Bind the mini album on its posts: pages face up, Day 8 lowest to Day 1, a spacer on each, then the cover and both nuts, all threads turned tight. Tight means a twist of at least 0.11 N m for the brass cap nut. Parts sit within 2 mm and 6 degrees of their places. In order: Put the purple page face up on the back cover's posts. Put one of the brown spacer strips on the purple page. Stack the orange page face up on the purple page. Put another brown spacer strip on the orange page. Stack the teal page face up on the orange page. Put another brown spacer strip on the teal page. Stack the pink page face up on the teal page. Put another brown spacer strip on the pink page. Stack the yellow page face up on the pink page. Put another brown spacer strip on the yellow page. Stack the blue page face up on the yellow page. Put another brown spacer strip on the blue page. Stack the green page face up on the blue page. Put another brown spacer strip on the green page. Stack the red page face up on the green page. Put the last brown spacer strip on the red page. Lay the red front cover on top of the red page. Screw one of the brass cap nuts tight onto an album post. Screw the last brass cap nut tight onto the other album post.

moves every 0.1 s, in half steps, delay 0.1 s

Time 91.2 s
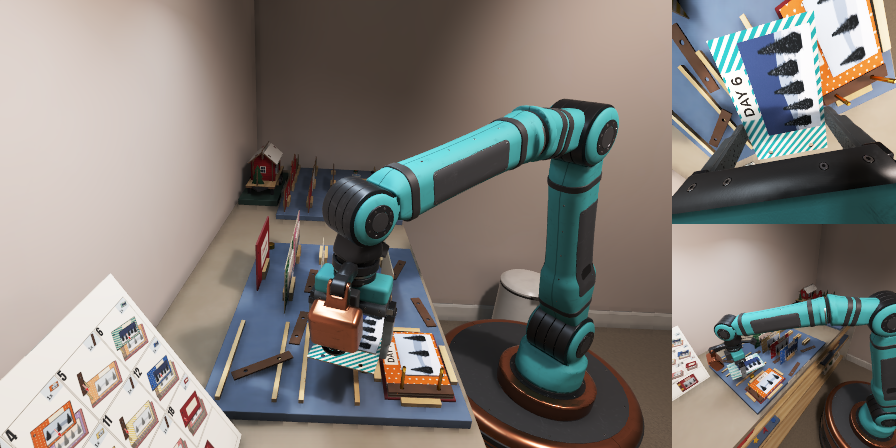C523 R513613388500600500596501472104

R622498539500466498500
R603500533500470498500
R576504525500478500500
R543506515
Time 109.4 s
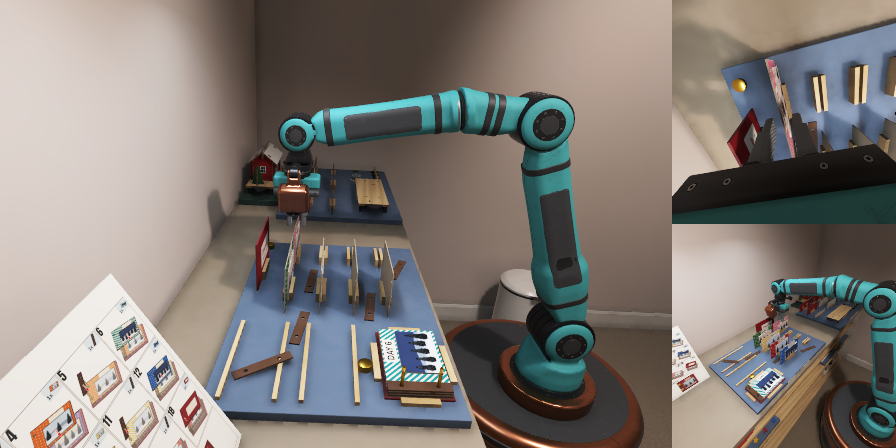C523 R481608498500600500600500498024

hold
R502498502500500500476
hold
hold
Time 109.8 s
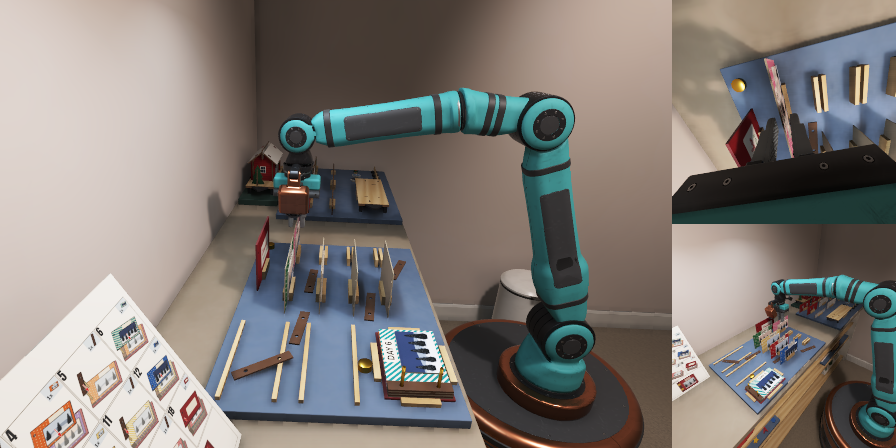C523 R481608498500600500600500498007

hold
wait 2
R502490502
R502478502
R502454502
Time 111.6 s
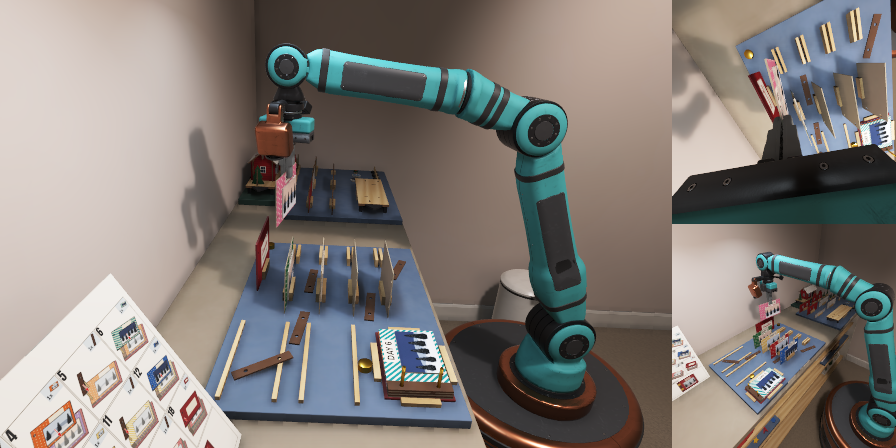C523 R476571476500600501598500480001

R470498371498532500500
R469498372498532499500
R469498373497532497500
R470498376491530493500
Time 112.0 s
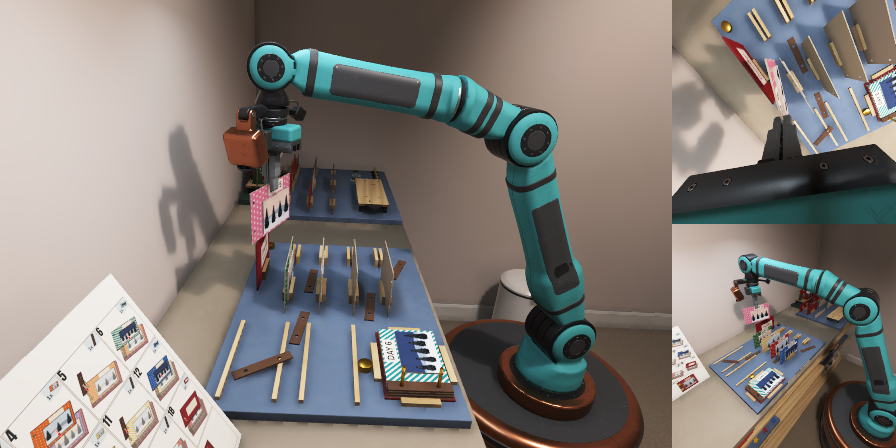C523 R470570453500600500592500461001

R473498385486528489500
R476498402479524482500
R481500419473520476500
R485510441469518472500
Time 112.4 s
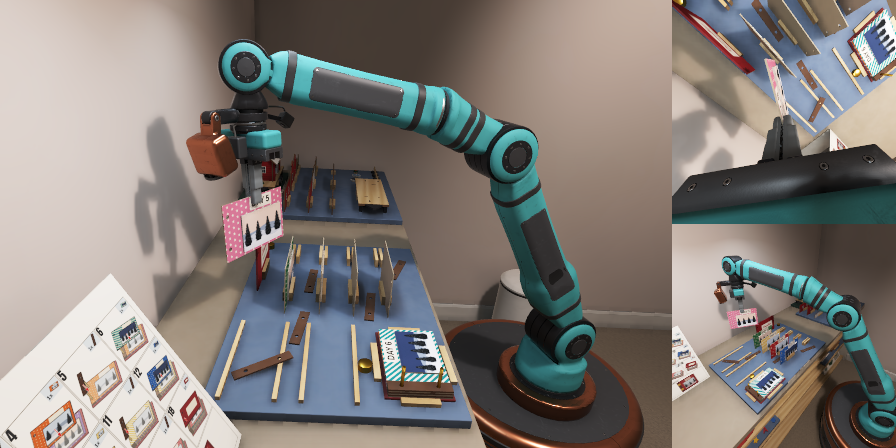C523 R465570433508599491584489446001

R490520456467516469500
R495536472468516468500
R497550482468514466500
R499558488467514467500
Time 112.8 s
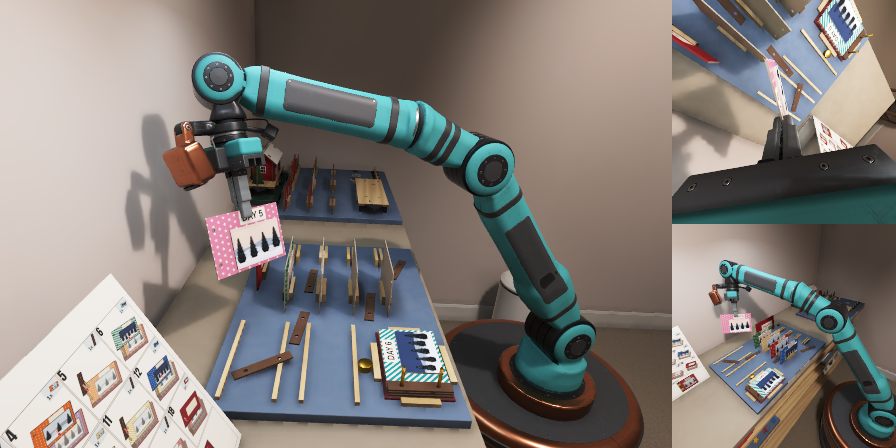C523 R463575424523593472574464443001

R498560491468514467500
R498560491469514466500
R498560491471512464500
R498562491472512463500
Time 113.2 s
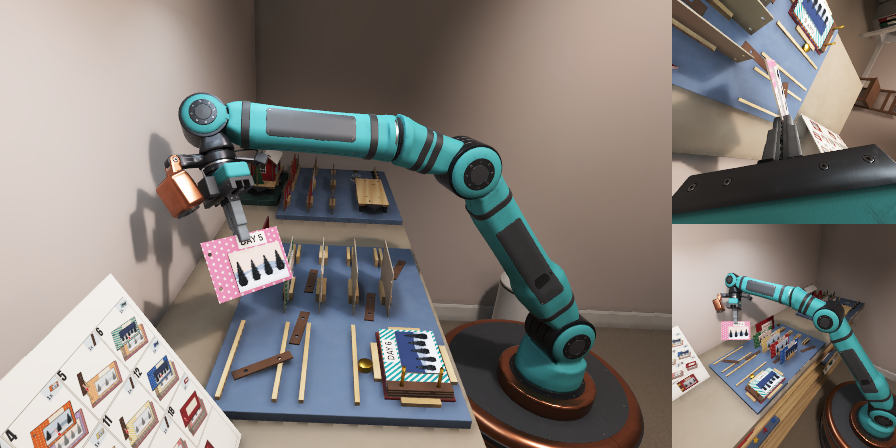C523 R462586422538580453559440446001

R497564491471512464500
R499570490476510467500
R498580493480508472500
R500590497486504482500
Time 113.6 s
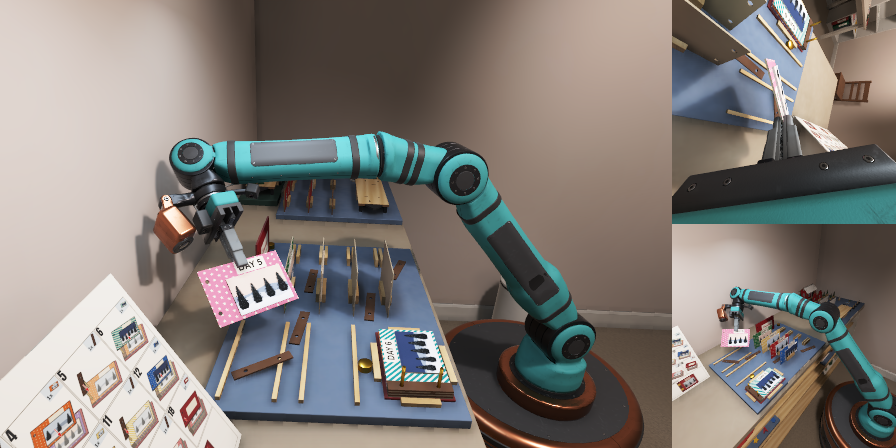C523 R461599420550562439541421453001

R501594498
R503576500
R502550501
R503520503
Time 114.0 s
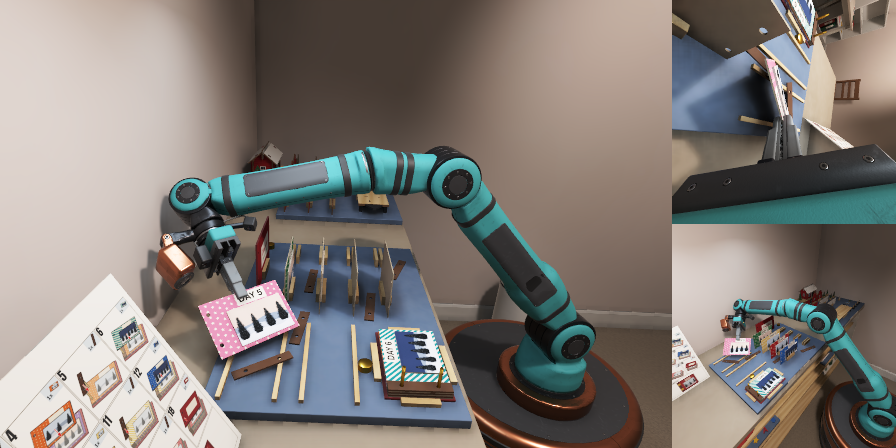C523 R461614419552556436535417457001

hold
R503498503
hold
hold
R502498501500500500540
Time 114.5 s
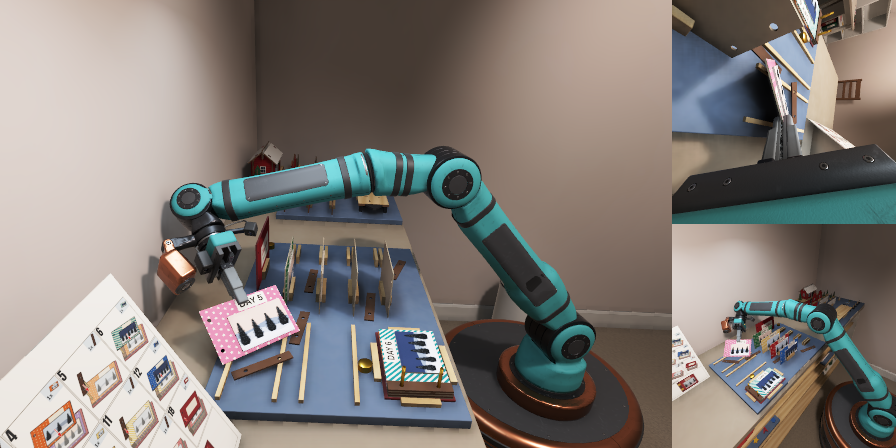C523 R461616419552556436536417457001

R502496501500500500540
R502496501500500500540
R502496501500500500540
R500498503500500500540
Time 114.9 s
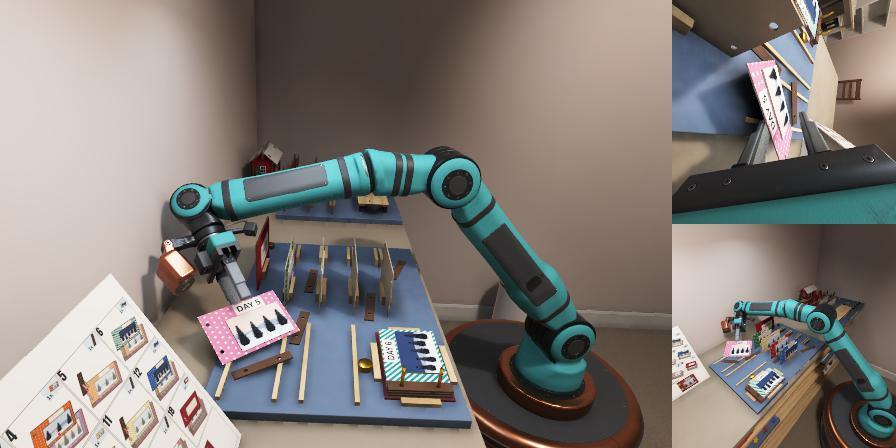C523 R461616419552556436535417457045

R500498503500500500540
R502496501500500500525
R503496503
R502496501
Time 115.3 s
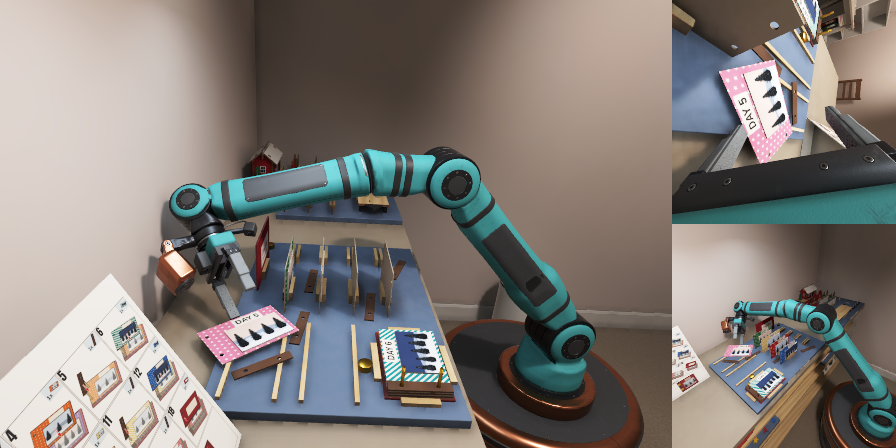C523 R461616419552556436535417456110

R499496504502500504500
R497496500507500508500
R497496497517500514500
R498500490525500520500
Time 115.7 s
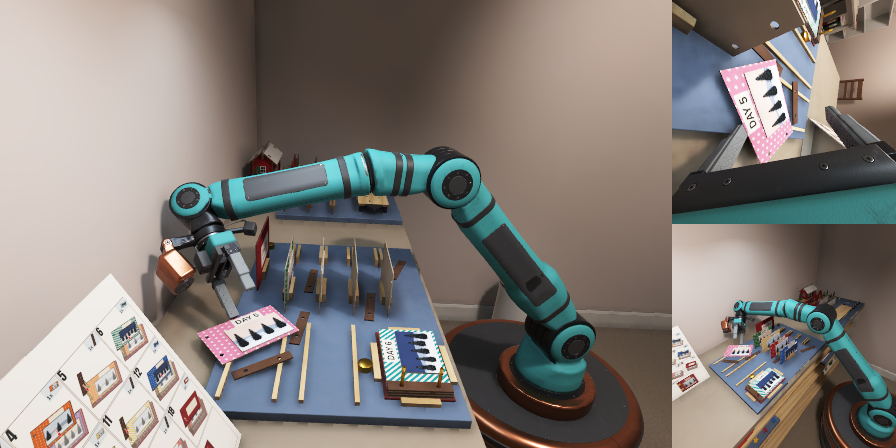C523 R461616419551558437537418455110

R499504486531500525500
R498508483534500528500
R500508482536500529500
R500506482536500529500
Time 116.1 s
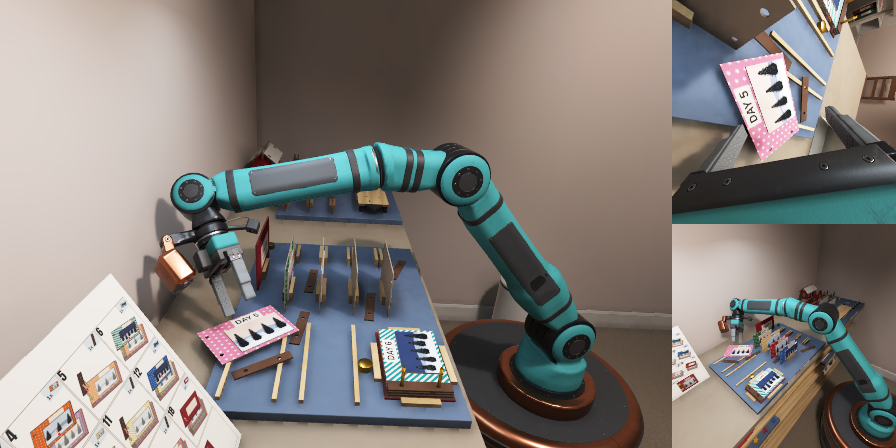C523 R460617417543574448547433443110

R499506482534500531500
R499506482535500530500
R499506482535500530500
R500508484536500529500
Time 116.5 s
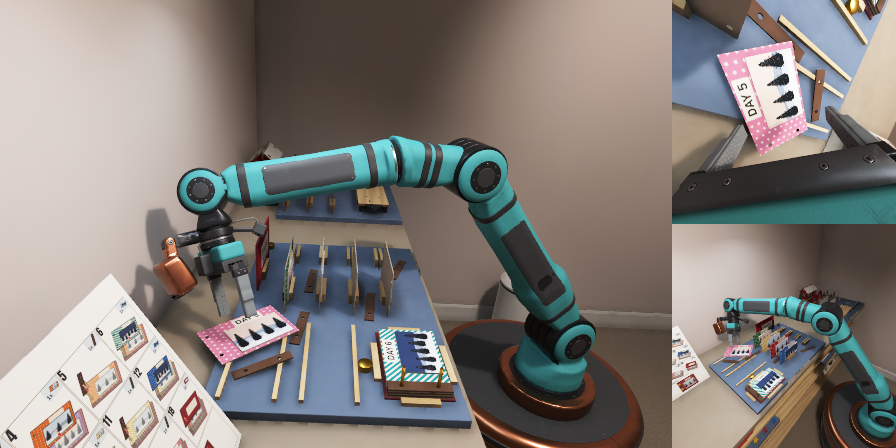C523 R460619413528590465557455431110

R499508489536500529500
R499506494534500528500
R500506497531500528500
R501504498527500524500
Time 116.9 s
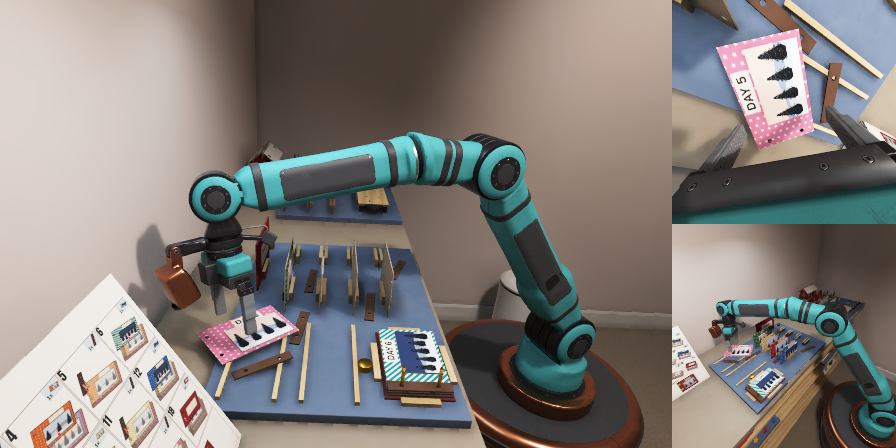C523 R459621411512598486562481424110

R502500501519500518500
R503500503512500510500
hold
hold
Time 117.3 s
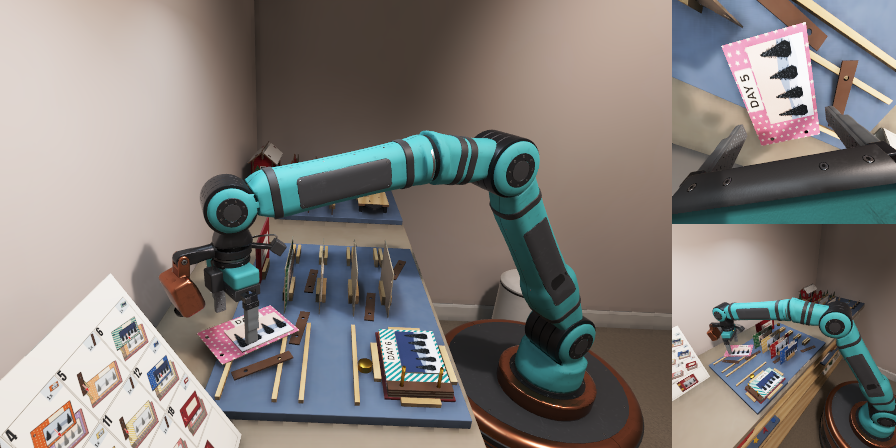C523 R459622411500600499563499422110

hold
R500502503
R502508501
R502520501
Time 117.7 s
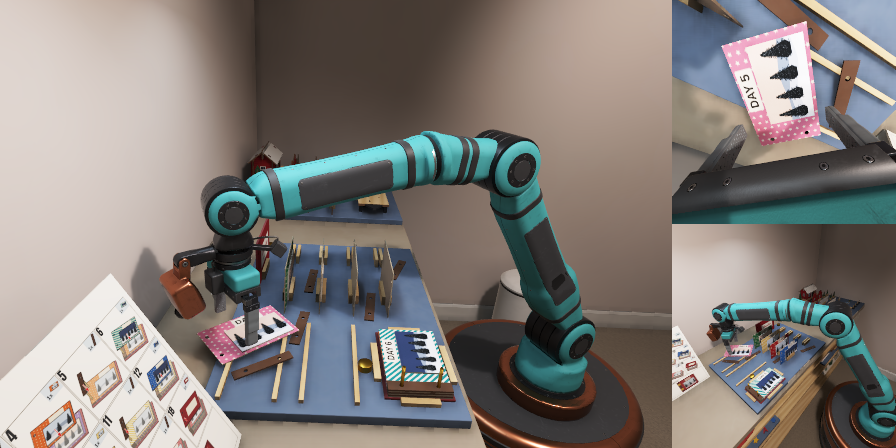C523 R459622411500600500563500422110

R503528503
R503532503
R500528503
R502518501
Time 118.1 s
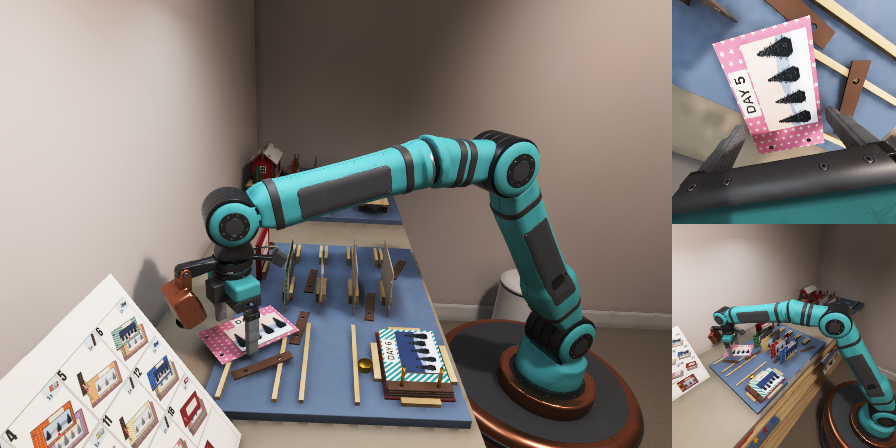C523 R460628411500600500563500422110

R502510501
hold
hold
hold
R500496503500500500490
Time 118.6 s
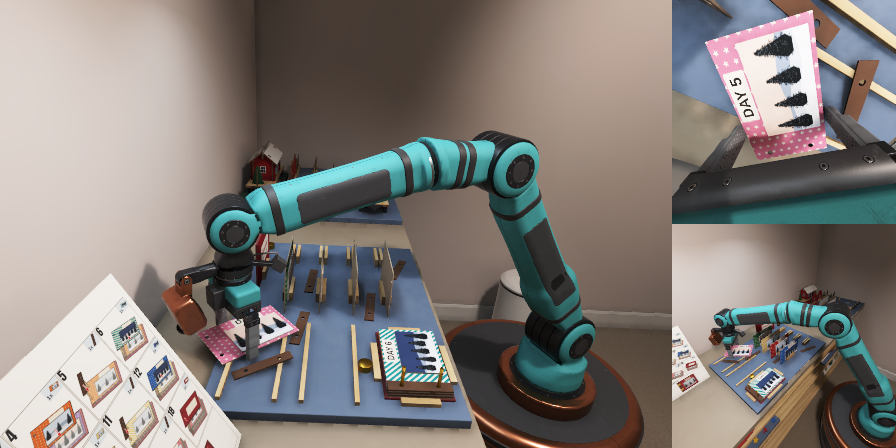C523 R459630410500600500563500422110

hold
hold
hold
R502496501500500500493
R502496501500500500504
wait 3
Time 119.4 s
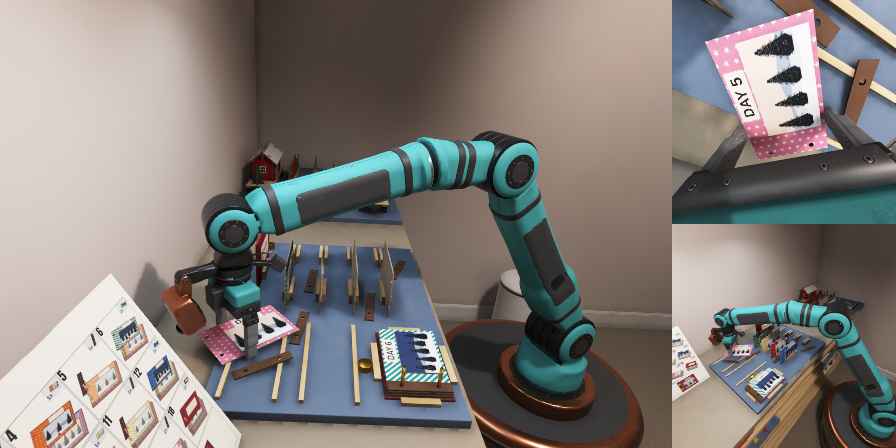C523 R459630411500600500563500422104

hold
R503490503
R504478501
R513456493499496502500
R528438481500490500500
R552432462500480500500
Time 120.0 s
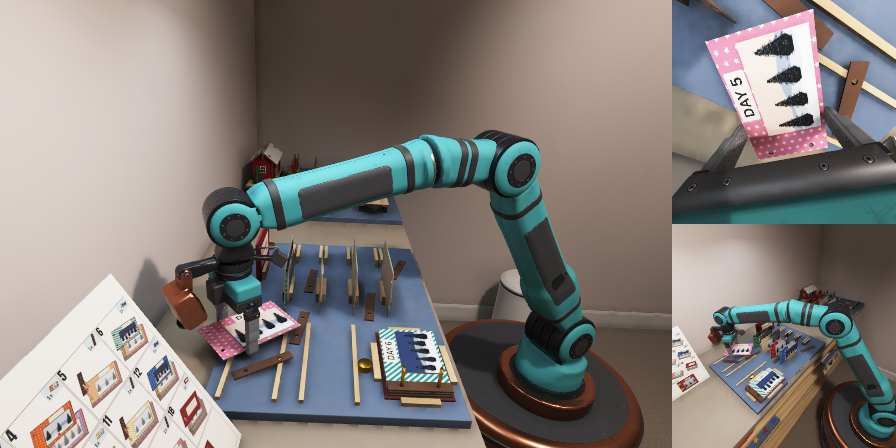C523 R460626410500600500564500423104

R573436444500472500500
R590442430500466500500
R600448428500464500500
R605456432500464500500
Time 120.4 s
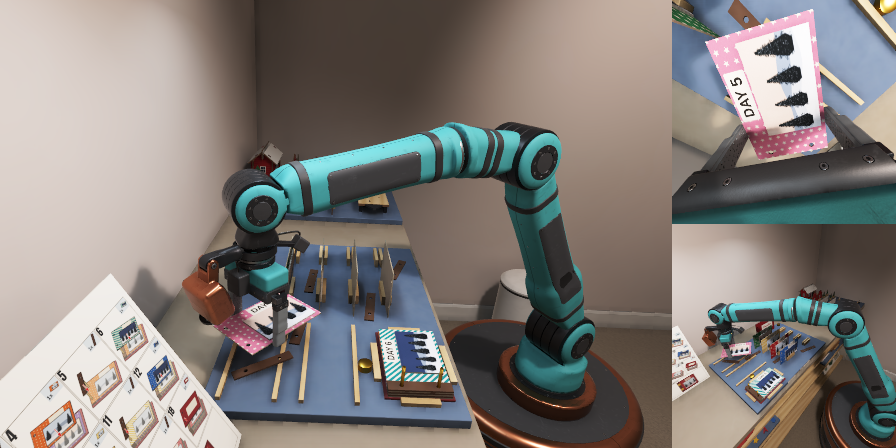C523 R473615400499600500576501435104

R612464441499464498500
R619476454499464498500
R626486467499464498500
R632494481500464500500
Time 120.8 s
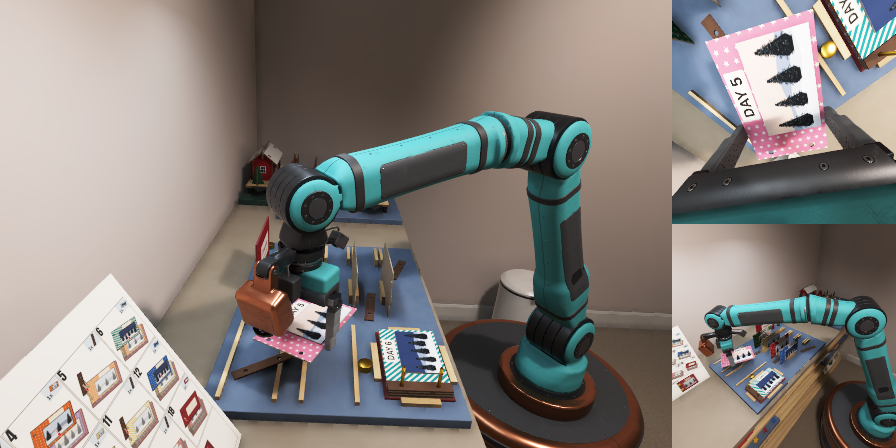C523 R493610389499600500589501454104

R631500494500464500500
R630504510499464498500
R630508526499464498500
R627510536499464498500
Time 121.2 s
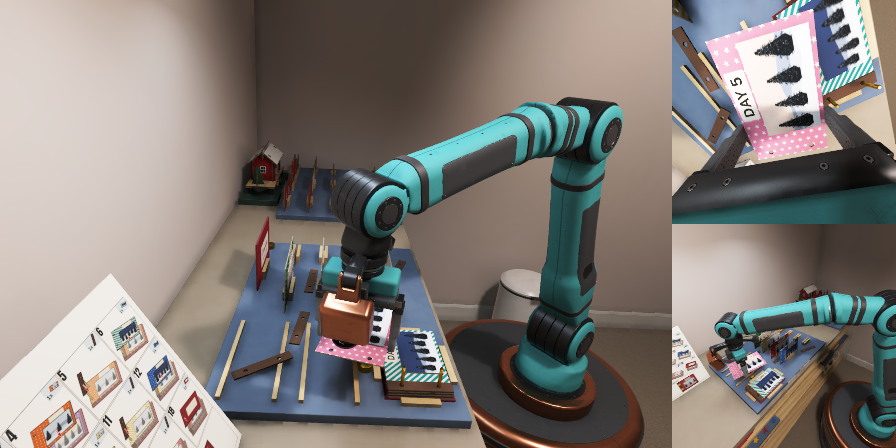C523 R516611388499600500597501475104

R624512539500464498500
R603512533500470498500
R580514527500478498500
R545510515500488500500
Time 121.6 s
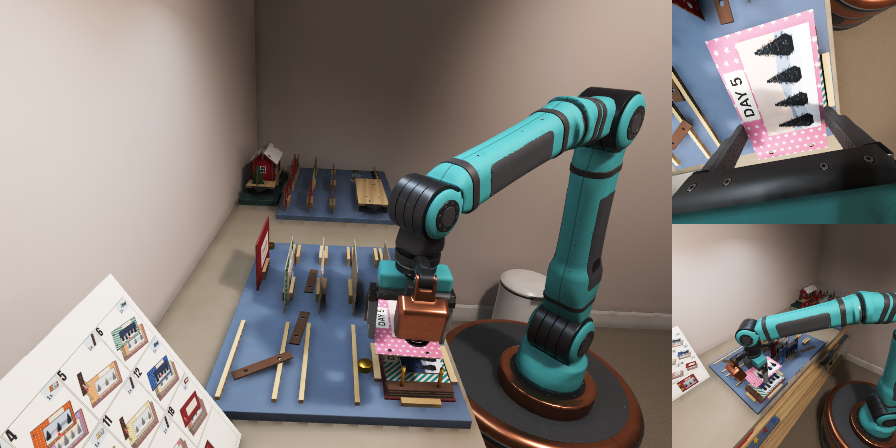C523 R536613394500600500600500495104

R522506507
R506502504
hold
hold
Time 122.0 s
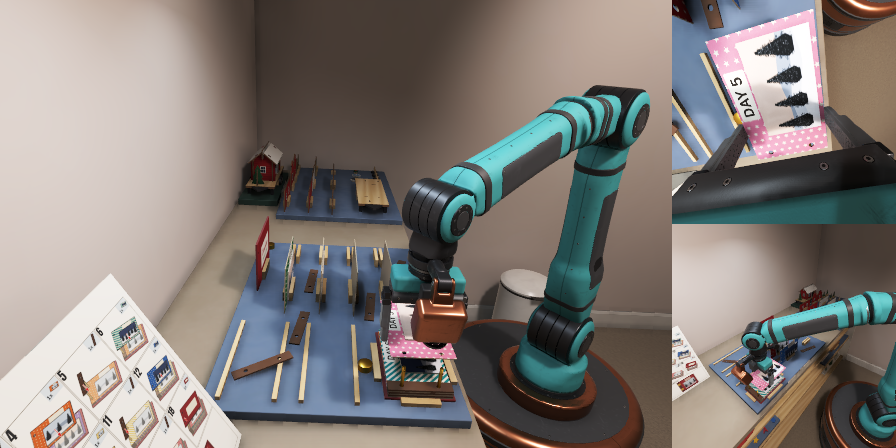C523 R540615396500600500600500499104

hold
R502498496
R502498492
R502500482
R500502478
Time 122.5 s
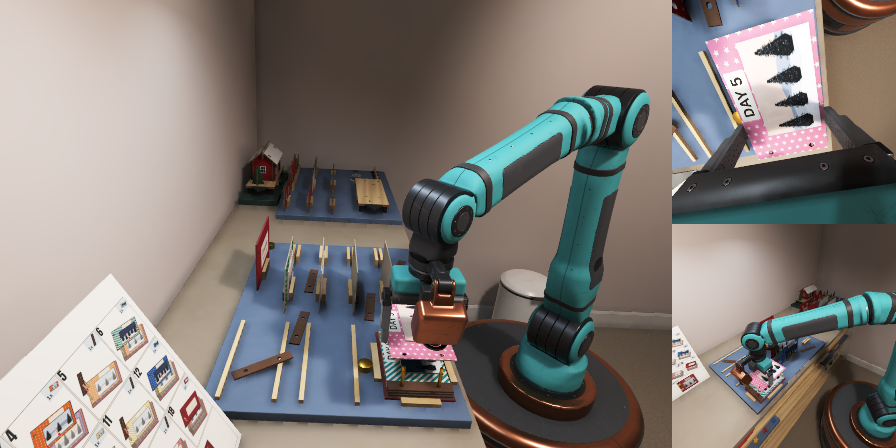C523 R540615395500600500600500499104

R500504482500500502500
R500508488
R502510496
R502514500
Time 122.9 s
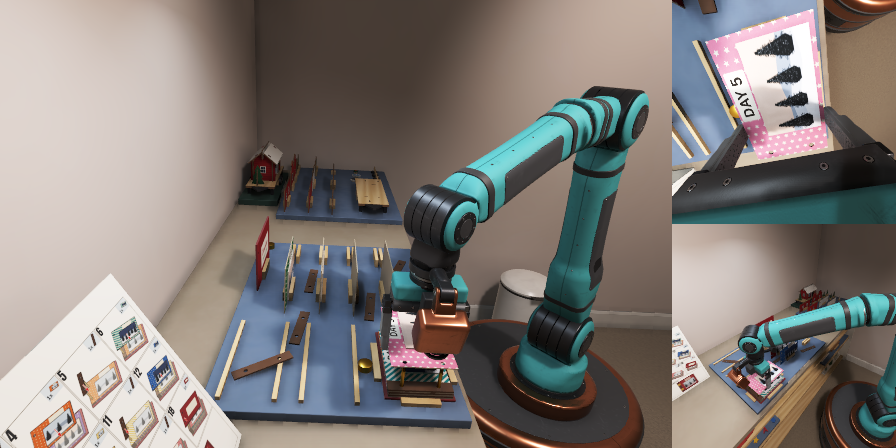C523 R540616391499600500600501499104

R502520502
R502528502
R502538502
R502542502
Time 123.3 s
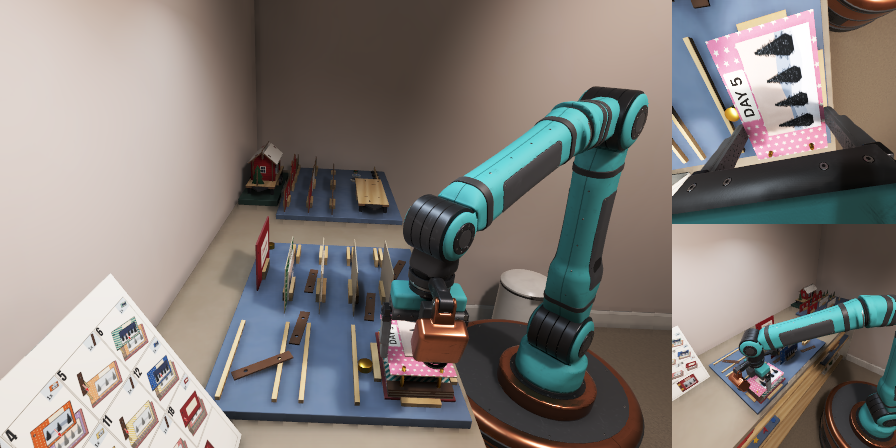C523 R540621391499600500600501499104

R500534502
R502520502
R502510502
R502502502
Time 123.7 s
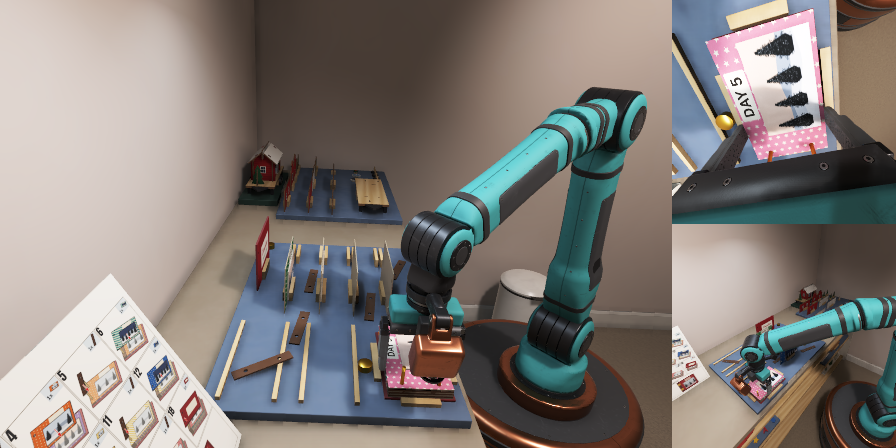C523 R539627391499600500600501499104

hold
hold
R502500502500500500510
hold
hold
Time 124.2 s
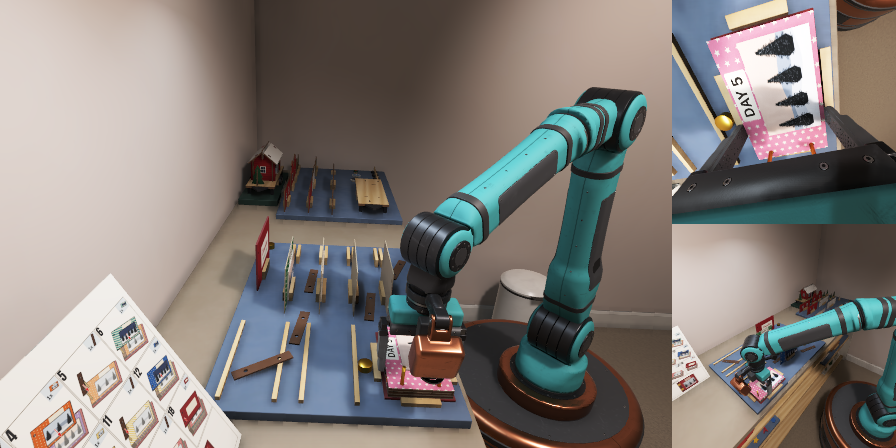C523 R540627391499600500600501499110

hold
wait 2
R500488502
R500474502
R494444502500506500500
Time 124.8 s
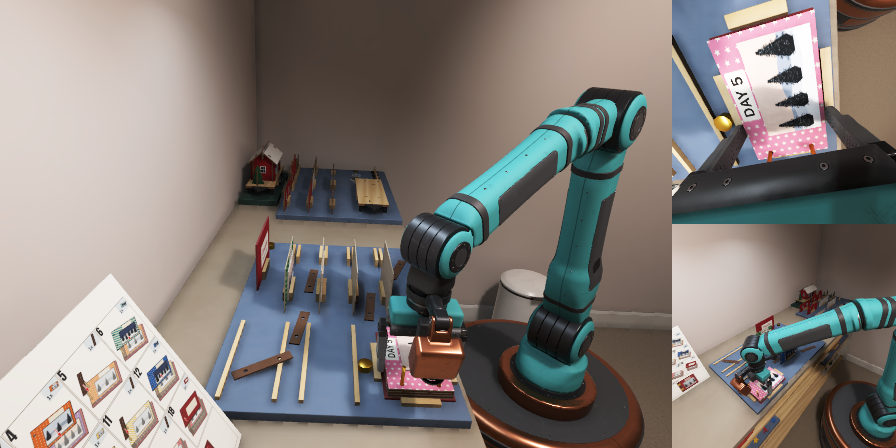C523 R540627391499600500600501499110

R486420502500514500460
R470404503500526498460
R450408502500534496460
R424432503500542496460
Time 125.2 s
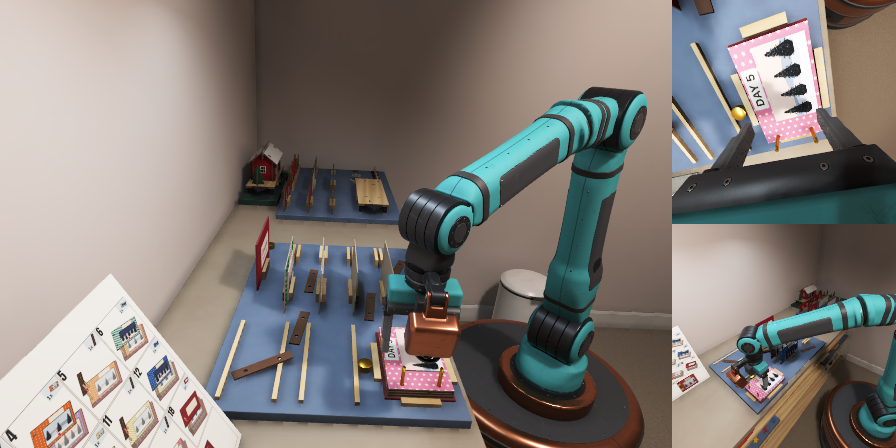C523 R537615391499600500600501491076

R401460502501544496476
R386482504501546496500
R378494504501546496500
R376498505501546496500
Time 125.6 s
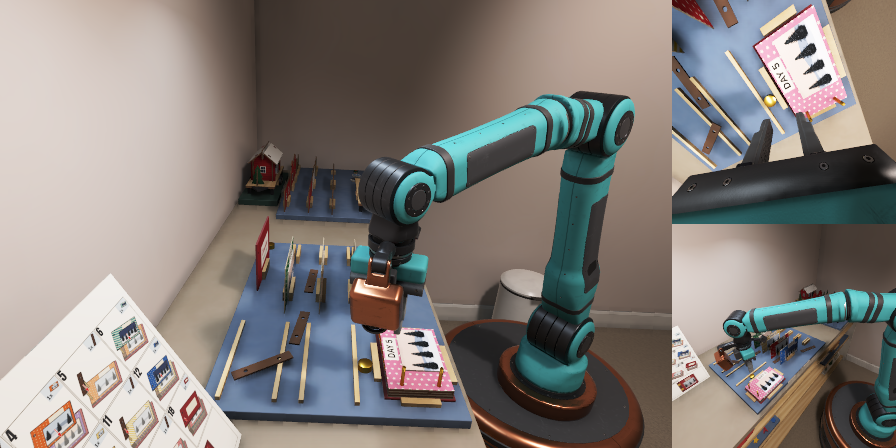C523 R521606391503600500594498466034

R377498505503546497500
R378498504503546496500
R379498503502546496500
R381504504502546496500
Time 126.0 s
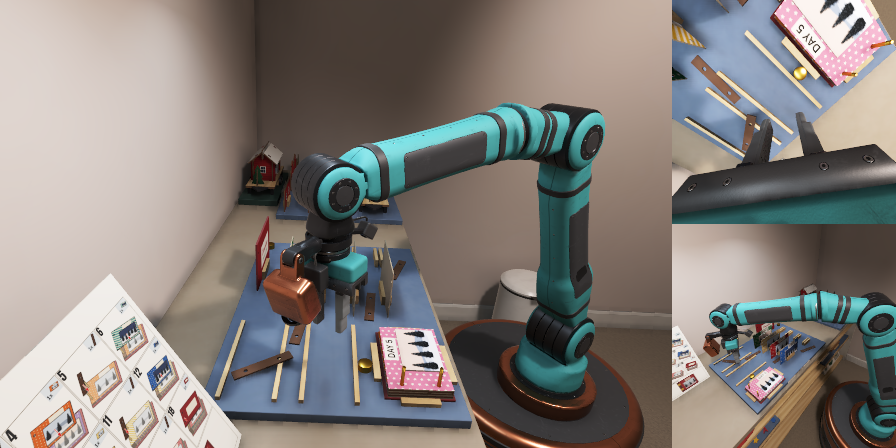C523 R499606392506600500580496441034

R388514504503546497500
R405538504504544496500
R425560504504542495500
R450570503504534498500
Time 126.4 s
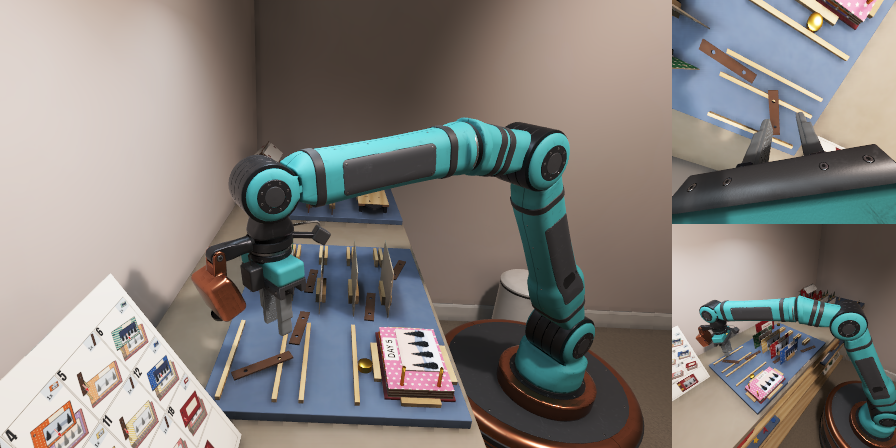C523 R479609392509600500560495420034

R469566503503526499500
R487544502
R495526502500506500500
hold
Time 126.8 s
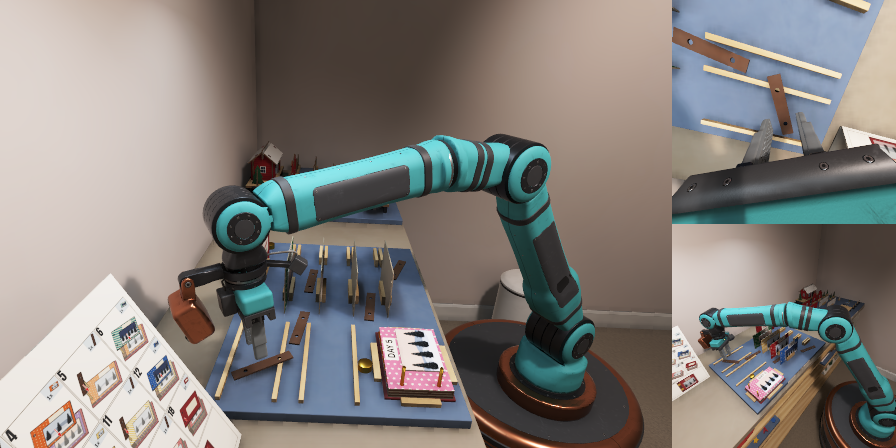C523 R472621392510599500545495411034

hold
hold
hold
R504502502
R504508502
